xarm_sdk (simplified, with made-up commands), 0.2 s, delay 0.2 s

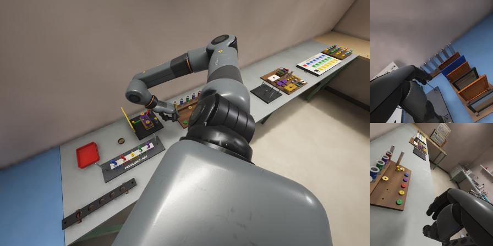R 326 -405 195, -6 2 -100, -86 -51 4, 22, tips 17 28 124, 25 66 125, 6 66 125, -13 40 66. L 329 401 263, 0 1 -100, -51 -86 -1, 96, tips 17 13 122, 29 -106 123, 6 -107 125, -18 -107 121. Base. Head -65 54. Camera 81 -67 714, 25 -54 -81, -91 -42 0
right.set_servo_cartesian([325.7, -405.4, 194.7, 177.7, 3.0, -59.6])
right.set_gripper_position(193)
right.move_thumb(16.6, 27.6, 123.5)
right.move_index(25.2, 65.8, 124.8)
right.move_middle(5.6, 66.0, 124.8)
right.move_ring(-13.1, 39.8, 66.2)
left.set_servo_cartesian([329.5, 401.4, 262.8, -179.5, 0.2, -30.6])
left.set_gripper_position(850)
left.move_thumb(16.9, 12.6, 122.0)
left.move_index(29.1, -106.0, 123.5)
left.move_middle(5.6, -106.9, 124.6)
left.move_ring(-18.0, -107.0, 121.0)
base.move(0.0, 0.0, 0.0)
head.move(-65.3, 53.7)

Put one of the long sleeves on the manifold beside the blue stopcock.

right.set_servo_cartesian([325.5, -405.2, 194.8, 177.8, 3.0, -59.6])
right.set_gripper_position(192)
right.move_thumb(16.8, 28.3, 123.8)
right.move_index(25.1, 65.7, 124.8)
right.move_middle(5.6, 66.1, 124.9)
right.move_ring(-13.3, 40.0, 65.9)
left.set_servo_cartesian([329.7, 401.1, 262.1, -179.5, 0.2, -30.6])
base.move(-0.1, 0.0, -12.8)
